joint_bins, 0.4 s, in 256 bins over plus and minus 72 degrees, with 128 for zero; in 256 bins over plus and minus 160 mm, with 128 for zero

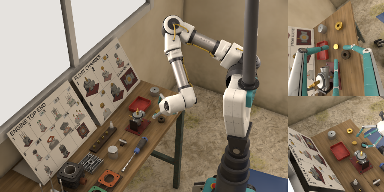R joints 117 4 -122 138 83 -97 3, 432 -79 65, 42 -54 -73, -45 58 -68, 57, tips 0 -35 199, 30 18 199, -30 18 199. Torso joints 264. Camera -106 1427 1544, 29 -70 -65, -93 -38 -1

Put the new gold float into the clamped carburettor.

130 163 129 128 124 148 95 84 128 128 128 128 128 128 128 128 128 128
